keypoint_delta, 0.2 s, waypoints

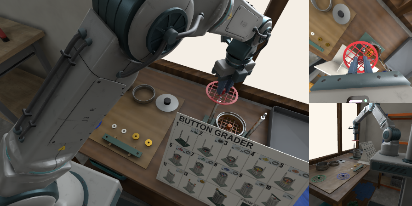R 244 458 429, 0 100 0, 96 0 29, 17. Base. Camera 753, 1 78 63, 100 -2 0

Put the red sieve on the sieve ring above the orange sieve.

R551493484516500504487500495 B500500500
